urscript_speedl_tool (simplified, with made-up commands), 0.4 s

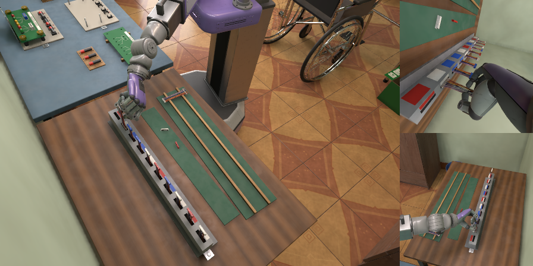R -204 683 541, -69 50 -53, 62 3 -79, 0, tips 18 33 105, 18 61 104, 7 34 81, -9 30 74, -18 31 66. Base. Camera 1593, 6 81 58, 100 -7 0

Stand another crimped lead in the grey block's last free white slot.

speedl(in_tool([0.050, 0.001, 0.028, 0.00, 0.00, 0.00]), a=5)
rq_move(255)
set_thumb([0.000, 0.000, 0.000])
set_index([0.000, 0.000, 0.000])
set_middle([0.000, 0.000, 0.000])
set_ring([0.000, 0.000, 0.000])
set_little([0.000, 0.000, 0.000])
set_base([0.000, 0.000, 0.000])
